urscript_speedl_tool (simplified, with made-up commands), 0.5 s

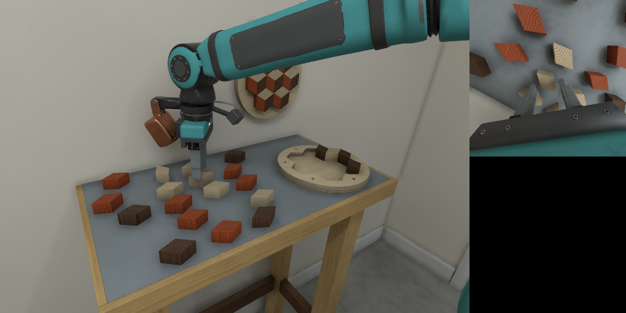R -74 299 553, 0 100 0, -10 0 -100, 45. Camera 342, 1 44 90, 100 -2 0

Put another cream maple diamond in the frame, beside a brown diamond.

speedl(in_tool([0.000, -0.001, 0.010, 0.00, 0.00, 0.00]), a=5)
rq_move(151)
